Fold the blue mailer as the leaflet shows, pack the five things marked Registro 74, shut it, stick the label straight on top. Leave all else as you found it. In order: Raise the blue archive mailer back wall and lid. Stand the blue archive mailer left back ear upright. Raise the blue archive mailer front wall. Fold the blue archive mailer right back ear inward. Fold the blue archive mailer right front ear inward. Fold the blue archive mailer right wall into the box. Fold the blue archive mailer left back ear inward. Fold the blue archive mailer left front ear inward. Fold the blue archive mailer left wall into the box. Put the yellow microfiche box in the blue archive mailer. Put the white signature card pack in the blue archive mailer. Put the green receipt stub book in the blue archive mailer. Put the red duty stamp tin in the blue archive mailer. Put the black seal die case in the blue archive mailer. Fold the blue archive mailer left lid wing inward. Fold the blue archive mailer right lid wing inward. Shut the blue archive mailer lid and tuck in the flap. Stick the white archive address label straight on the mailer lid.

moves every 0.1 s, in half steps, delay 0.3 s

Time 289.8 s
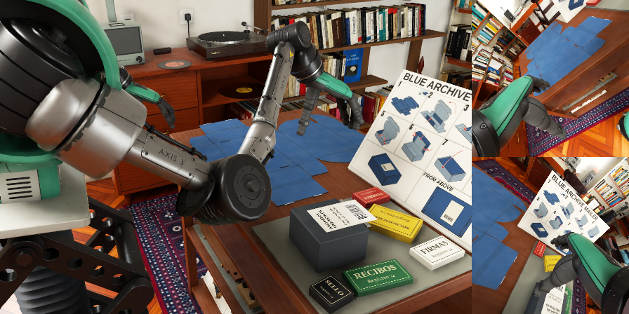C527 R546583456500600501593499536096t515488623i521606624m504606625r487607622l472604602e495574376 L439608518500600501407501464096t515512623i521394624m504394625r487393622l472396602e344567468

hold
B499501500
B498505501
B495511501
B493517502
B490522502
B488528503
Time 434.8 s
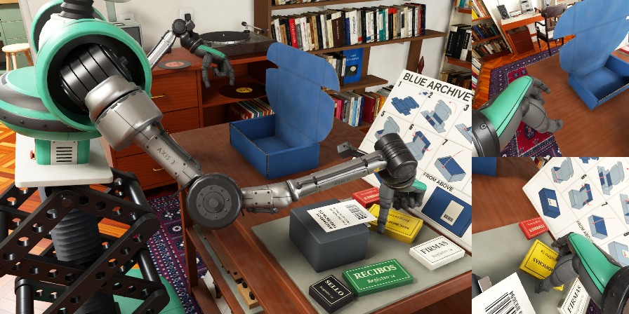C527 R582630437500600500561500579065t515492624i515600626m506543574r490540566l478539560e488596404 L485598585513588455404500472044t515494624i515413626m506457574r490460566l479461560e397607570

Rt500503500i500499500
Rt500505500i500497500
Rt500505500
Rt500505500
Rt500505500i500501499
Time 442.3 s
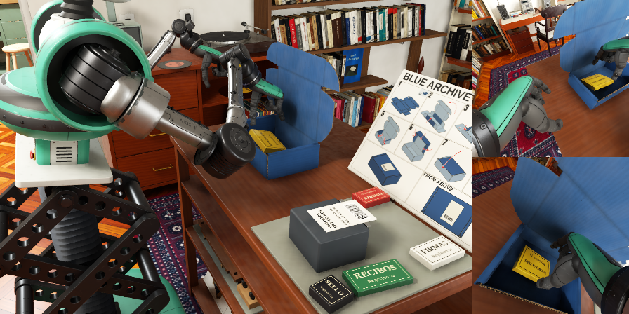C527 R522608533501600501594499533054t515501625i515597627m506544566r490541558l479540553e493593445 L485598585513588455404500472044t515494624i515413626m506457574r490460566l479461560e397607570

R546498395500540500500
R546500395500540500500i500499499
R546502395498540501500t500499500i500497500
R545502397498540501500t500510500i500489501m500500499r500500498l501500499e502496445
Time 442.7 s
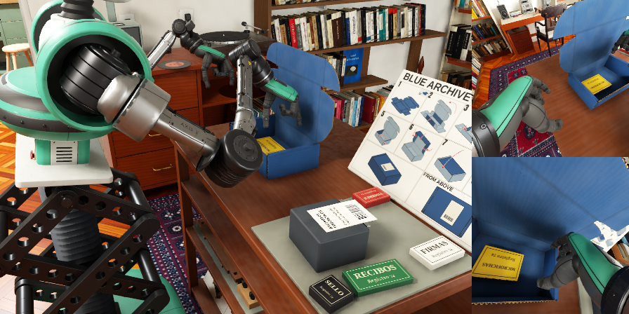C527 R532605510500600501600500504053t515502625i515596626m506544573r490540566l478539560e496592431 L485598585513588455404500472044t515494624i515413626m506457574r490460566l479461560e397607570

R532500430498528501500t500500499i500498500m500500501r500500499l501500500
Rt500506500i500494500m500499500l500500499
Rt500495500i500503500m500500501r500500501l500500501
Ri500502500
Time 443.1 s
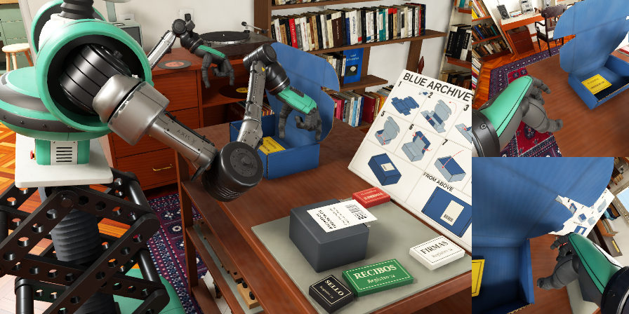C527 R540605492500600501598500480047t515505625i515590626m506544573r490540565l479539559e496593423 L485598585513588455404500472044t515494624i515413626m506457574r490460566l479461560e397607570

R500500500
hold
R505498488500504500500
R510498471500510500500 L499498498
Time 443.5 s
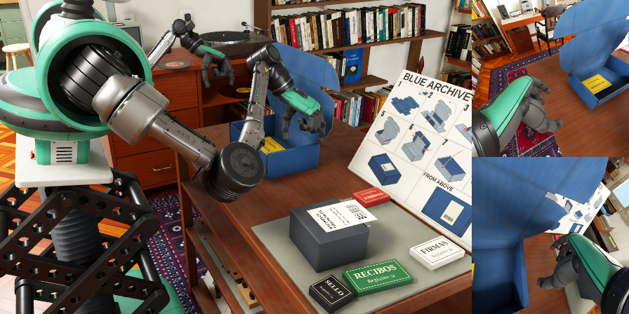C527 R541605491500600500598500478050t515503625i515591626m506544574r490540566l479539560e496592421 L485598585513588455404500472044t515494624i515413626m506457574r490460566l479461560e397608570

R526498445499518498500
R541498421499528498500e502486454
R556498405500532500500e504480449
R561498403500532500500e501482453
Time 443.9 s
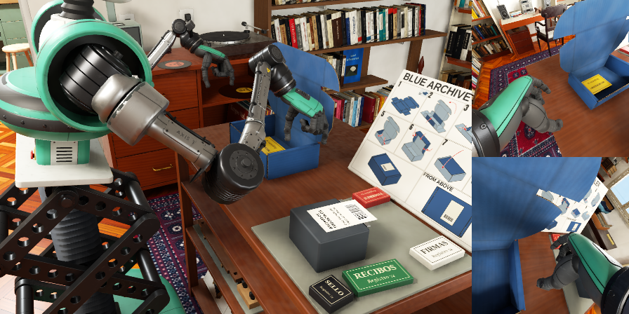C527 R543605487500600500597500474051t515502625i515592626m506544574r490540566l479539560e496592419 L485598585513588455404500472044t515494624i515413626m506457574r490460566l479461560e397608570

R565500405500532500500e501486462
R566500409500530500500e502484468
R566500409500530500500e502482472
R566498409499530498500
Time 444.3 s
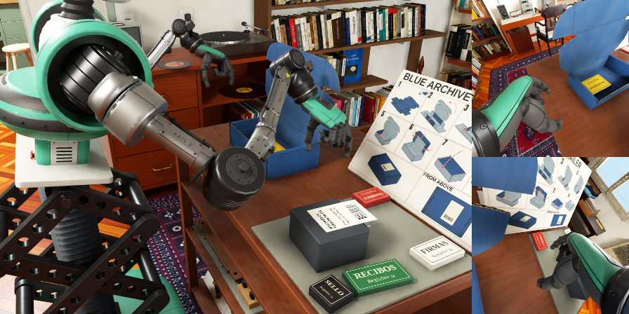C527 R554605469500600500589500454051t515502625i515592626m506544574r490540566l479539560e496590410 L485598585513588455404500472044t515494624i515413626m506457574r490460566l479461560e397608570

R566498409499530498500
R568498408497530499500
R566500409497528499500
R566498409499528498500
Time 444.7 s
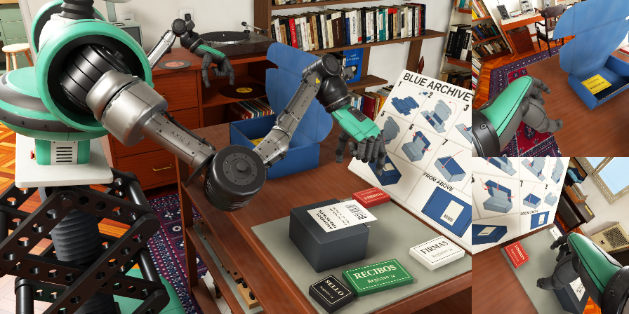C527 R568605450500600501577501436051t515502625i515592626m506544574r490540566l479539560e496586404 L485598585513588455404500472044t515494624i515413626m506457574r490460566l479461560e397607570

R566498409499530498500
R566498409499530498500
R566500409499530498500
R567498411499530498500
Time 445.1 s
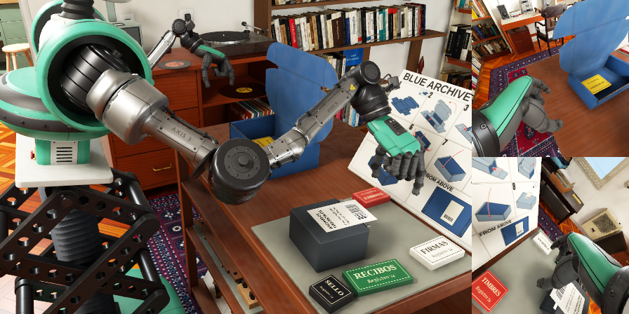C527 R581605432499600500562501422051t515502625i515592626m506544574r490540566l479539560e498582403 L485598585513588455404500472044t515494624i515413626m506457574r490460566l479461560e397608570

R551498432499522498500
R526498467
hold
hold
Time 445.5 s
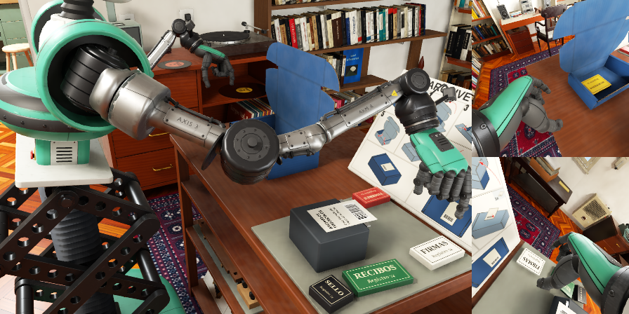C527 R596605412499600501543501410051t515502625i515592626m506544574r490540566l479539560e505573409 L485598585513588455404500472044t515494624i515413626m506457574r490460566l479461560e397608570

hold
R504536500
R511574499e498512510
R511594499
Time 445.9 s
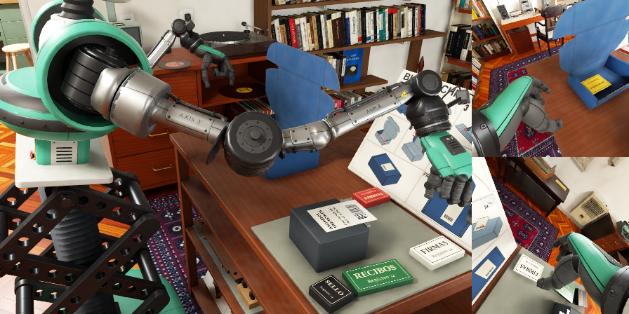C527 R597605411500600500543500410051t515502625i515592626m506544574r490540566l479539560e505573410 L485598585513588455404500472044t515494624i515413626m506457574r490460566l479461560e397608570

R509586500
R503574501
R500558500
R500544500
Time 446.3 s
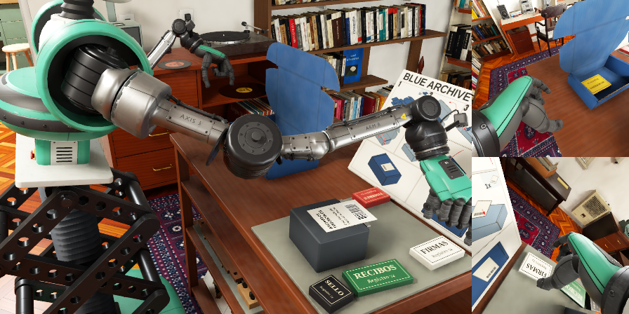C527 R599619411500600500543500410051t515502625i515592626m506544574r490540566l479539560e505575411 L485598585513588455404500472044t515494624i515413626m506457574r490460566l479461560e397608570

R500534500
R500520500
R500508500
hold
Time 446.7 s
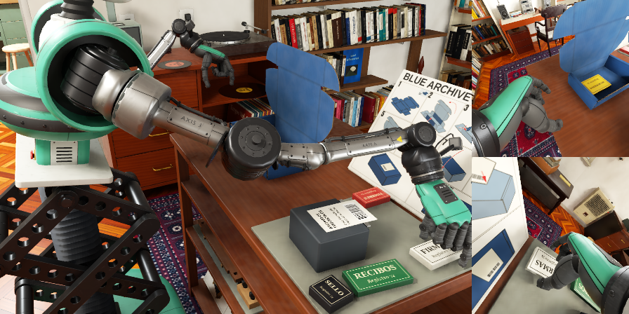C527 R599631411500600500543500410051t515502625i515592626m506544574r490540566l479539560e504577415 L485598585513588455404500472044t515494624i515413626m506457574r490460566l479461560e397608570

Rt500503500i500497500l500500499
Rt500512500i500488500m500500497r500500498l500500498
Rt501522499i501478499r500500497l501500497
Rt501526499i501474499m500500497
Rt501526496i502474496m500500497r500500497l501501497
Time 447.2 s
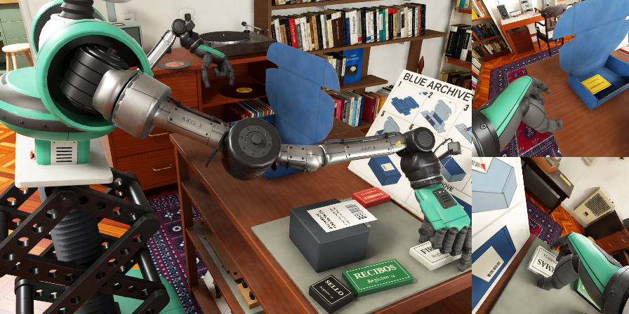C527 R599632411500600500543500410050t515502625i515592626m506544574r490540566l479539560e504578416 L485598585513588455404500472044t515494624i515413626m506457574r490460566l479461560e397608570

Rt501526494i502474494m500500497r500500497
Ri503473494m500500497l500500498
Rt502526494m500500497r500500497l500500498
Rm500500497l500500498
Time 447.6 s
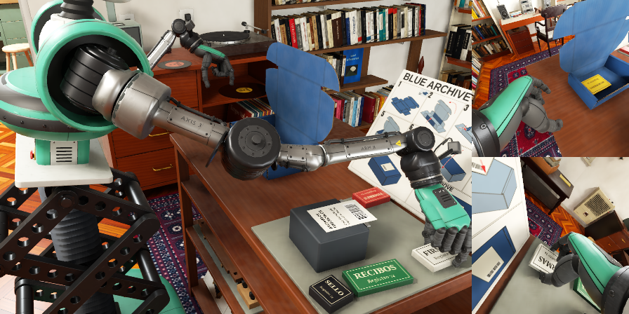C527 R599632411500600500543500410032t515515625i515580626m506544570r490540562l479540556e504578416 L485598585513588455404500472044t515494624i515413626m506457574r490460566l479461560e397608570

hold
R500476500m500500497r500501497l500501498
R501432502
R498394505
R489384514500496500500m500501498r500501499l500501498
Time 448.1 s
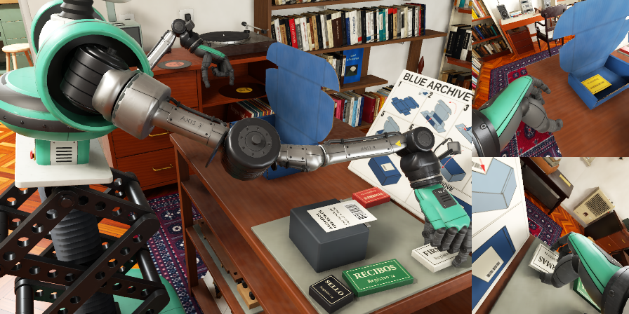C527 R599632411500600500543500410031t515516624i516579626m506544566r490540559l479540554e504578416 L485598585513588455404500472044t515494624i515413626m506457574r490460566l479461560e397608570

R474400533500488500500
R453430559500480500500e486510462
R437460580501474502500r499502499e480522465
R429482591499472503500e478528473
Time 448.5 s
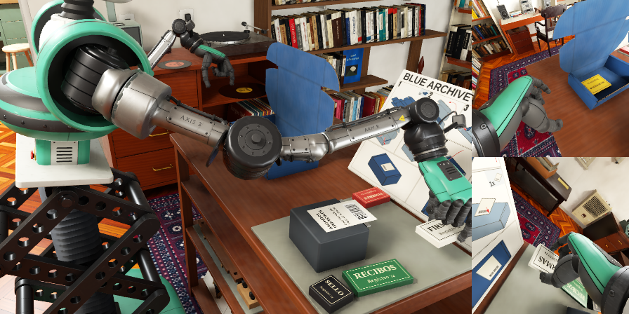C527 R598615412500600500543500410031t515516624i516579626m506544564r490541557l478541552e504575412 L485598585513588455404500472044t515494624i515413626m506457574r490460566l479461560e397608570

R428496594499470503500
R428500594501470502500
R428500594501470502500
R426500595501470502500
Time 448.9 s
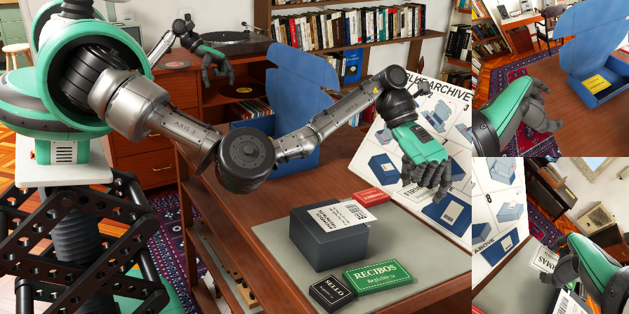C527 R587605427501600500557499418032t515516624i516579626m506545563r490543556l478542550e501579405 L485598585513588455404500472044t515494624i515413626m506457574r490460566l479461560e397608570

R425502596501468502500
R426500595501468502500e493518513
R426500595501470502500e496514520
R426500595501470502500e498514528
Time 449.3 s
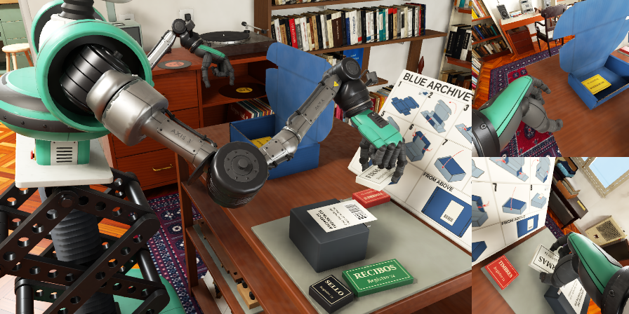C527 R573605445501600499573499432032t515516624i516579626m506545563r490543556l478542550e497585404 L485598585513588455404500472044t515494624i515413626m506457574r490460566l479461560e397608570

R427502596501468502500e499518534
R432500596501468502500e502516539
R435500599501466502500t503526494e504512545
R439498602501464502500e504508549
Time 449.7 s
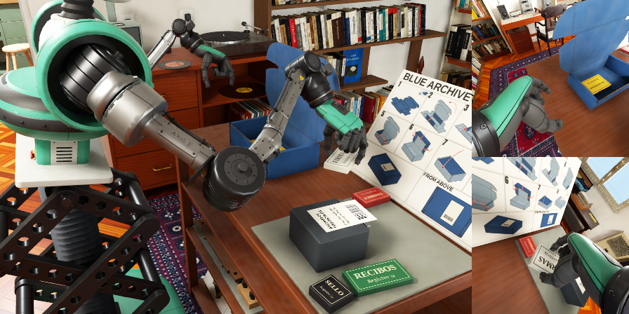C527 R558605464501600500586499449032t515516624i516579626m506545563r490543556l478542550e496588408 L485598585513588455404500472044t515494624i515413626m506457574r490460566l479461560e397607570

R444500604501462502500e503506552
R447498605501460502500
R452500605501460502500
R452498606502460499500
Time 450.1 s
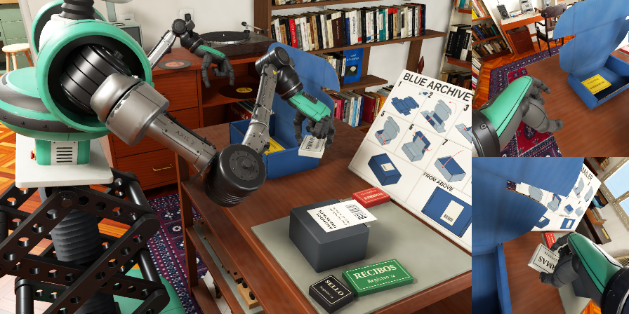C527 R544605484500600500596500471032t516516624i516579626m506545563r490543556l478542550e497591416 L485598585513588455404500472044t515494624i515413626m506457574r490460566l479461560e397608570

R454500605502460499500
R452498606502458499500e503492559
R454502605501460502500e500490558
R453508604501460502500e497488557
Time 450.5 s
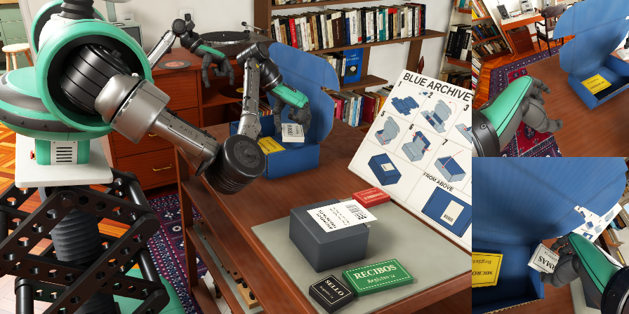C527 R534605506500600499600500498032t516516624i516579626m506545563r490543556l478542550e497592429 L485598585513588455404500472044t515494624i515413626m506457574r490460566l479461560e397608570

R458530595503464501500e501484542
R466560575502470499500e498496523
R478582546502480499500e488514508
R490590521e481526494
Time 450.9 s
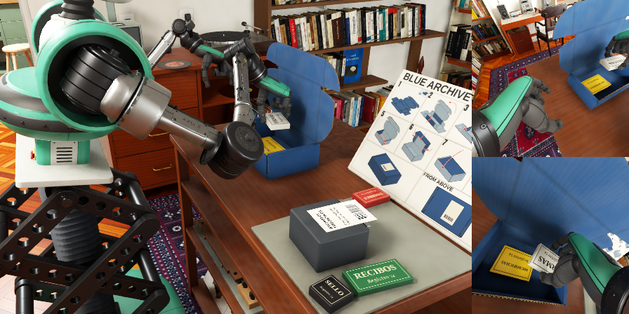C527 R524606527500600499596500526032t516516624i516579626m506545563r490543556l478542550e497590441 L485598585513588455404500472044t515494624i515413626m506457574r490460566l479461560e397608570

R499580503
R501564497
R501540497t501513498i500486498
Rt501500500i500499500
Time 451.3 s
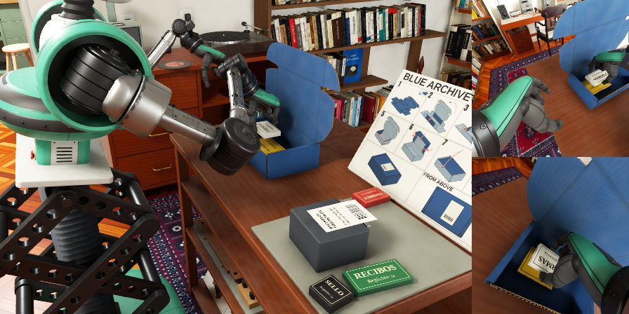C527 R519620539500600499591500541032t516516624i516579626m506545563r490543556l478542550e495591444 L485598585513588455404500472044t515494624i515413626m506457574r490460566l479461560e397608570

Rt500499500i500501500
R501504497t500499500i501502500
Rt500499500i501503500
Rt500499500i501504500
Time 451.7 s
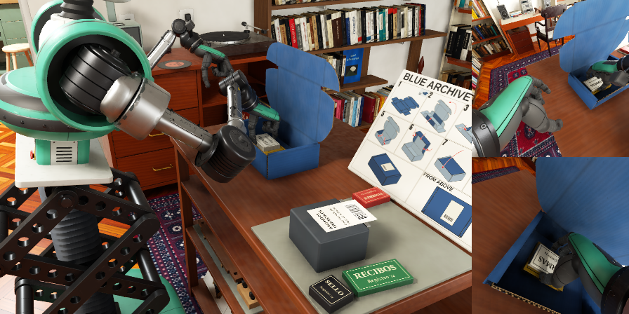C527 R519629539501600500591499541033t516514624i516579626m506545563r490543556l478542550e493594443 L485598585513588455404500472044t515494624i515413626m506457574r490460566l479461560e397607570

Rt499491500i500510500m500499504r500498504l500499503
Rt499489500i499514500m500498507r500499504
Rt499492500i498515499m500499508r500498507l501498506
Ri499507499m500500507l501499503
Ri500499500m500500505r500500504l501498504
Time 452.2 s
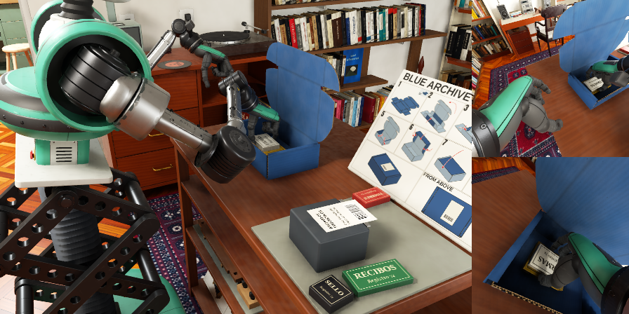C527 R519629538501600500591499541042t516508625i516585626m506544564r490542558l478541552e493594443 L485598585513588455404500472044t515494624i515413626m506457574r490460566l479461560e397607570

Rt500501500i500495501r500500502l501499503
Rr500500502
Ri500497500m500500501l500500502
Rr500500501
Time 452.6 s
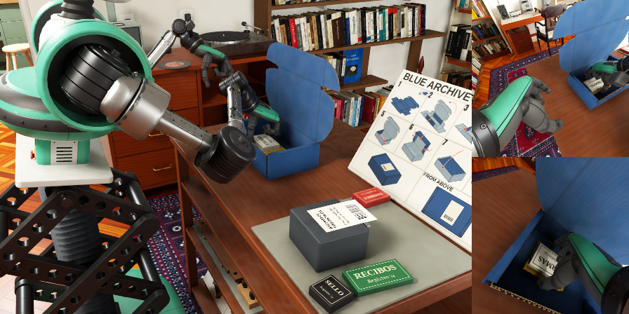C527 R519629538500600500591500541052t515502625i515594625m506543573r490541563l479539557e493594443 L485598585513588455404500472044t515494624i515413626m506457574r490460566l479461560e397608570

Rr500499501
hold
hold
R499498498
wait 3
R500454500
R501408497
R506384481500506500500e526462507
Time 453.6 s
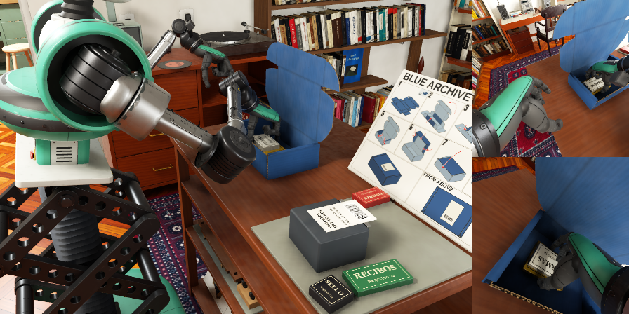C527 R519629538500600500591500541049t515503625i515591625m506543574r490540566l478539559e493594443 L485598585513588455404500472044t515494624i515413626m506457574r490460566l479461560e397607570

R513400458496514502500e527466496
R526430427496526502500e522480473
R535462404495534503500t500502500i500498500e515494454
R540484391495538503500t500504500i500495500e509502442
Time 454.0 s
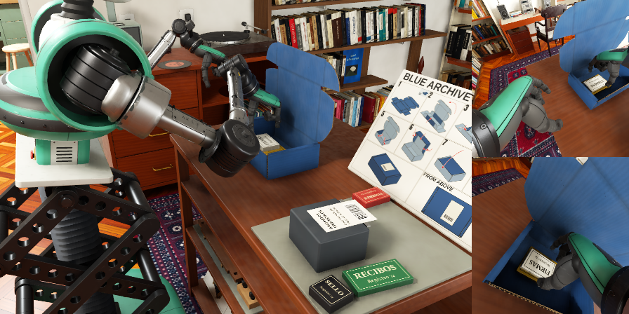C527 R520615537501600500592499540049t515503625i515591625m506543574r490540566l478539559e496590444 L485598585513588455404500472044t515494624i515413626m506457574r490460566l479461560e397607570

R540494386493540504500t500501500i500498500e505504437
R540500386493540504500t500505500i500494500m500500499e502504436
R540500386493540504500t500499500i500501500m500501500e499502436
R540502386495540503500e505488428
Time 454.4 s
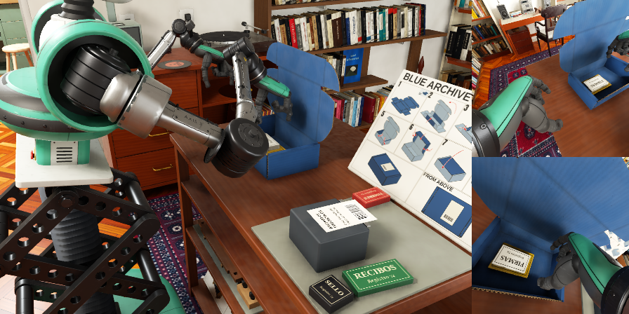C527 R526605520499600498598501520046t515505625i515589625m506543574r490540566l478539559e499588435 L485598585513588455404500472044t515494624i515413626m506457574r490460566l479461560e397608570

R541500386495540503500t500498500m500500501e515460419
R540500384492540502500e519442412
R540498384492540502500e512440416
R540500386495538503500e502448423
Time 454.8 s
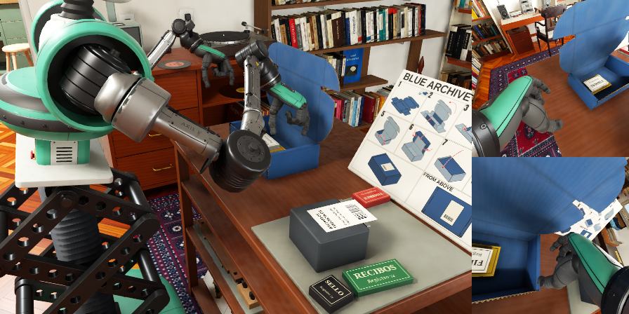C527 R534605497496600496600504492044t515506625i515587625m506544574r490540566l478539559e500587422 L485598585513588455404500472044t515494624i515413626m506457574r490460566l479461560e397608570

R540498388495538503500e495454431
R538498387495540503500e491460437
R538498387495540503500e488466444
R540500386495538503500e483472448
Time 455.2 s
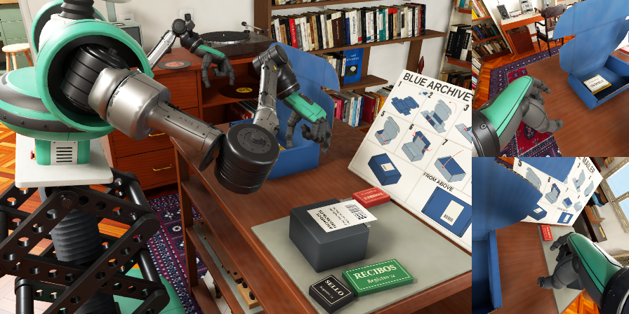C527 R542605474493600493594504465045t515505625i515588625m506544575r490540566l478539559e502576405 L485598585513588455404500472044t515494624i515413626m506457574r490460566l479461560e397608570

R540498388495538503500e482474455
R538498387495538503500e483476462
R538498387495538503500e484482468
R540498386495538503500e487484473
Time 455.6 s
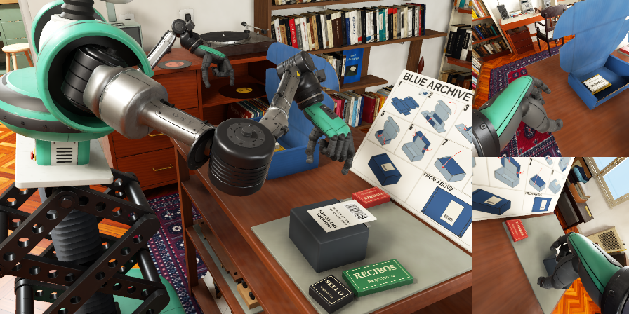C527 R550605451489599493580505441045t515505625i515588625m506544575r490540566l478539559e499569392 L485598585513588455404500472044t515494624i515413626m506457574r490460566l479461560e397608570

R540500388492540502500e490486480
R539500389492540502500
R538498387494538501500
R538498387494538501500
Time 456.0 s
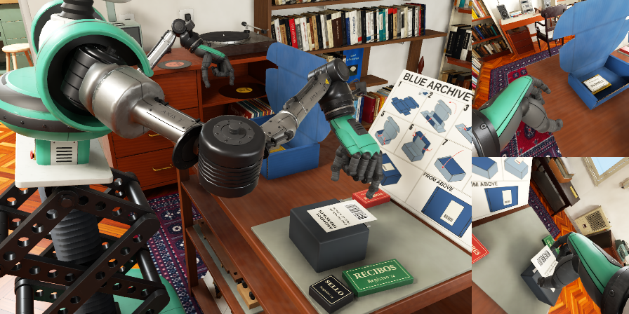C527 R558605428485599493562504421045t515505625i515588625m506544575r490540566l478539559e496565385 L485598585513588455404500472044t515494624i515413626m506457574r490460566l479461560e397608570

R535498395494536501500
R522500433496524500500
R509500473
hold
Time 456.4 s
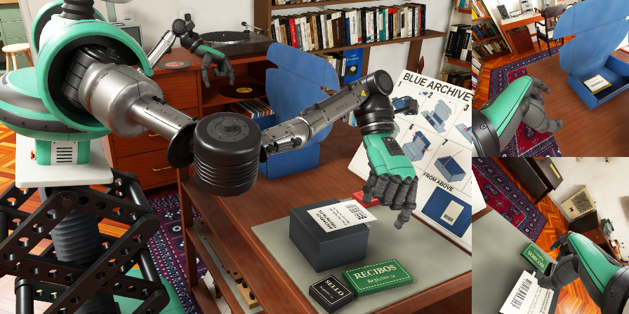C527 R566605405481598494537501407045t515505625i515588625m506544575r490540566l478539559e495563383 L485598585513588455404500472044t515494624i515413626m506457574r490460566l479461560e397608570

hold
hold
hold
hold
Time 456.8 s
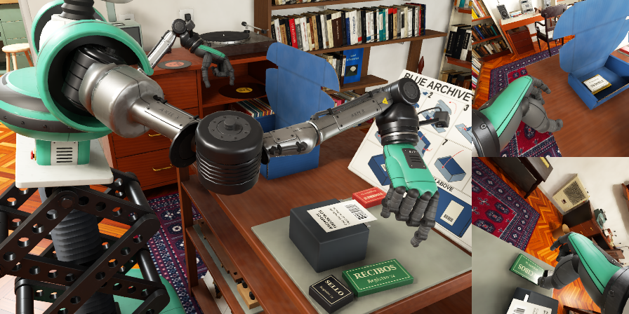C527 R569605396480598494527500404045t515505625i515588625m506544575r490540566l478539559e495563384 L485598585513588455404500472044t515494624i515413626m506457574r490460566l479461560e397608570

R501500502
hold
hold
hold
R505540502
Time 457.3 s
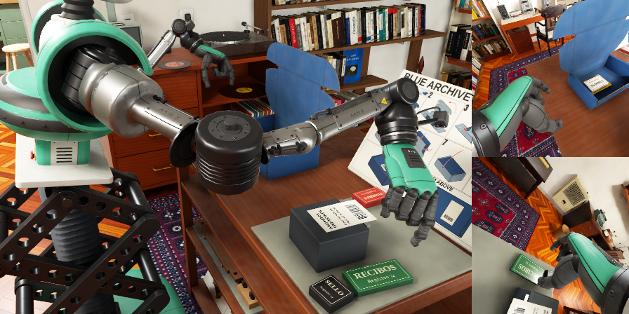C527 R569605396480598494528500404045t515505625i515588625m506544575r490540566l478539559e495563384 L485598585513588455404500472044t515494624i515413626m506457574r490460566l479461560e397608570

R511580504
R511598504
R507586501500502500500
R502568499e501516511
R498552501
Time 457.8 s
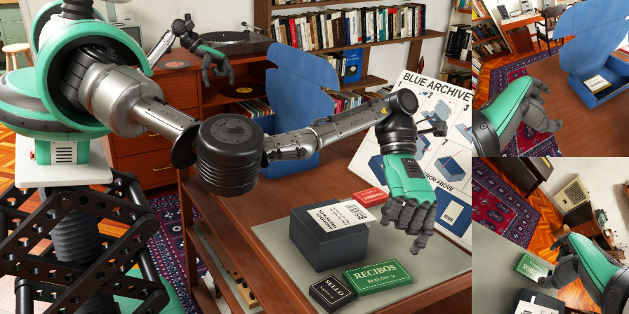C527 R570613397480598494527500404045t515505625i515588625m506544575r490540566l478539559e496566385 L485598585513588455404500472044t515494624i515413626m506457574r490460566l479461560e397608570

R500540500
R500536500
R500522500
hold
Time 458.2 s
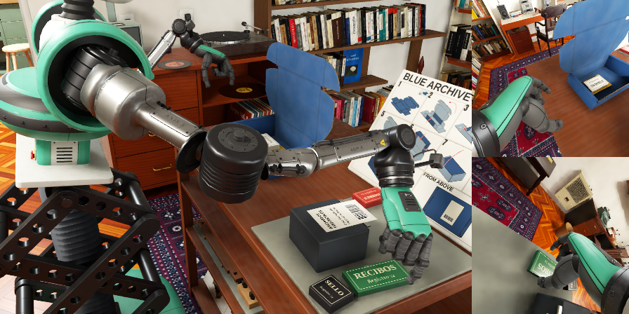C527 R571627397480598494526500404045t515505625i515588625m506544575r490540566l478539559e496570388 L485598585513588455404500472044t515494624i515413626m506457574r490460566l479461560e397608570

hold
Rt500502500i500497500
Rt500504500i500495500
Ri500495500
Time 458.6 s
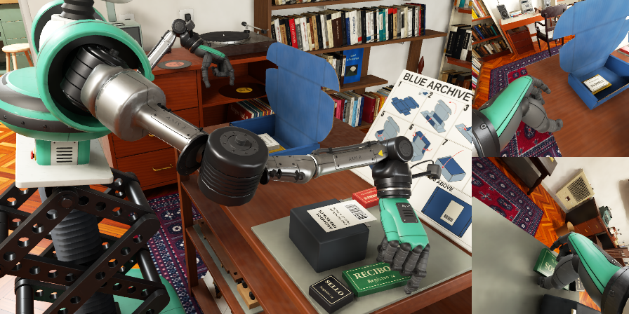C527 R571632397480598494527500404045t515505625i515588625m506544575r490540566l478539559e496571389 L485598585513588455404500472044t515494624i515413626m506457574r490460566l479461560e397608570

Rt500504500i500495500
Rt500504500i500495500
Ri500495500
Rt500504500i500495500
